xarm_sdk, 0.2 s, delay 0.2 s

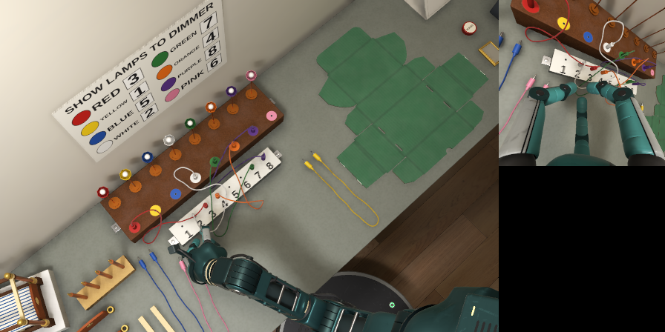R 549 -55 905, 41 -49 -77, -61 -77 16, 20, tips 0 -18 152, 15 9 152, -16 9 153. Base. Camera 352 89 2211, 13 -27 -96, -91 -41 0
arm.set_servo_cartesian([549.1, -55.2, 905.1, 168.1, -38.2, -31.0])
arm.set_gripper_position(113)
arm.move_thumb(0.0, -18.1, 152.4)
arm.move_index(15.5, 8.9, 152.2)
arm.move_middle(-15.9, 9.2, 152.5)
base.move(0.0, 0.0, 0.0)

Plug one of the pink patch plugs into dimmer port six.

arm.set_servo_cartesian([530.1, 16.6, 849.7, 150.7, -42.3, 0.1])
arm.set_gripper_position(114)
arm.move_thumb(0.0, -18.2, 152.4)
arm.move_index(15.7, 8.8, 151.8)
arm.move_middle(-16.1, 8.9, 152.5)
